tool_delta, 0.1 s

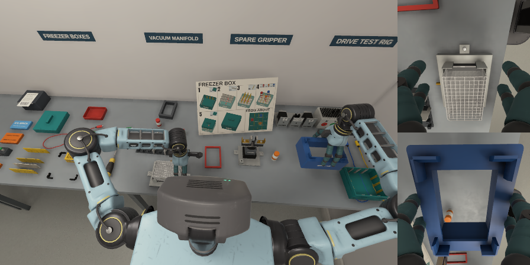R 498 726 424, 0 100 0, -8 0 -100, 112, tips 19 -64 131, 19 67 130, -19 67 130, -19 -64 131. L -94 833 404, 0 100 0, -9 0 -100, 101, tips 19 59 131, 19 -58 131, -19 -59 131, -19 59 131. Base. Camera 943, -2 82 58, 100 3 0

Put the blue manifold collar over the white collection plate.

R500500482500500500488t500509503i500485504m500486504r500514504 L500501500t500500500i500500500m500500500r500500500 B500500500
